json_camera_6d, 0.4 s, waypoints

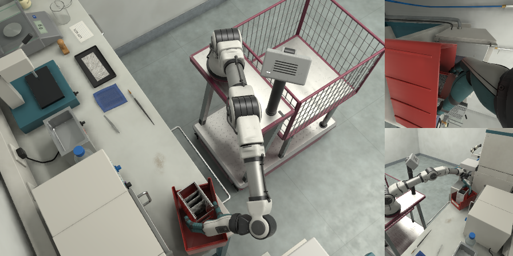R 36 302 1275, -46 -37 81, -81 54 -22, 96, tips 15 -9 124, 21 103 125, 4 103 125, -13 103 121. Camera 1406, -5 -44 -89
{"arm": {"position": [0.036, 0.302, 1.275], "rotation": [0.357, 0.758, 0.547, -0.814, 0.539, -0.216], "gripper": 0.096, "thumb": [0.015, -0.009, 0.124], "index": [0.021, 0.103, 0.125], "middle": [0.004, 0.103, 0.125], "ring": [-0.013, 0.103, 0.121]}}

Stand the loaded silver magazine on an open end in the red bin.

{"arm": {"position": [0.037, 0.294, 1.252], "rotation": [0.361, 0.765, 0.534, -0.814, 0.538, -0.219], "gripper": 0.096, "thumb": [0.015, -0.012, 0.123], "index": [0.021, 0.106, 0.124], "middle": [0.004, 0.106, 0.125], "ring": [-0.013, 0.107, 0.121]}}
